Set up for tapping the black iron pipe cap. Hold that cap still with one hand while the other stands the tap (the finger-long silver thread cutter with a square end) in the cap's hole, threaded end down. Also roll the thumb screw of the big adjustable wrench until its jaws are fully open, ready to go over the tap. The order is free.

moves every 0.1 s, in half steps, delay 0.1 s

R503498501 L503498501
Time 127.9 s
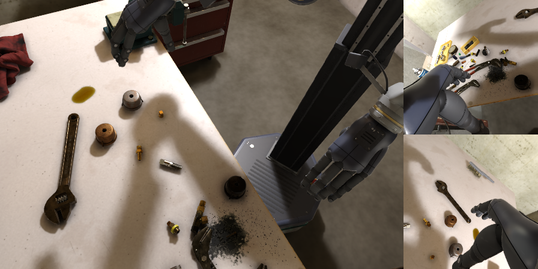C559 R477625375499600495411496454096t515488623i521606624m504606625r487607622l472604602e505616457 L569633314495600500570504571096t515512623i521394624m504394625r487393622l472396602e651604286

Lt507496501i500497499m500499500
Lt537474501i501491496m500491499r500496499
Lt557443487i503475486m500478495r499487495l497496497
L504500500t548419466i505470479m500462483r497472485l494491493
Lt508414454i504473478m500466480r496470480l490484486
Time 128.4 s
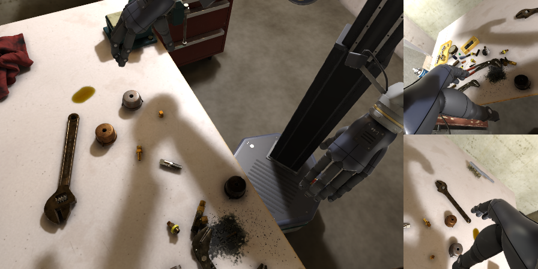C559 R477625375499600495411496454096t515488623i521606624m504606625r487607622l472604602e505616457 L569633314495600500570504571088t554486623i522384620m504382624r487387620l471395602e651604286

R504498500 Lt485441465i503485485m500479484l491484485
Li501495495r498491492l495493493
Lt488492497i499501501m500499499l498498497
Lt495506506i493524518m500522515r500510509l499502501
